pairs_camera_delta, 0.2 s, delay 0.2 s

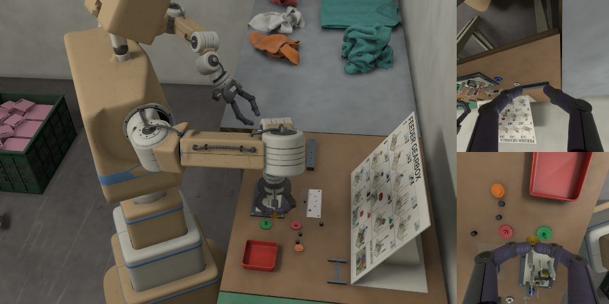R 133 176 1507, 7 74 67, -99 -1 11, 2, tips 0 -10 130, 0 9 130. L 84 -117 1763, 63 72 27, 43 -62 65, 35, tips 0 26 146, 0 -25 147. Base. Camera 1196, -7 -75 -66

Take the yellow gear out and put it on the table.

R: position x=+0 y=+52 z=+0 rotation rx=-0.1 ry=+2.6 rz=+2.8 grip=-2 thumb thumb_x=+0 thumb_y=+7 thumb_z=-4 index index_x=+0 index_y=-12 index_z=-7 | L: position x=+0 y=+0 z=+0 grip=-1 thumb thumb_x=+0 thumb_y=+0 thumb_z=+0 index index_x=+0 index_y=+0 index_z=+0 | base forward=+0 left=+0 turn_left=+0.0
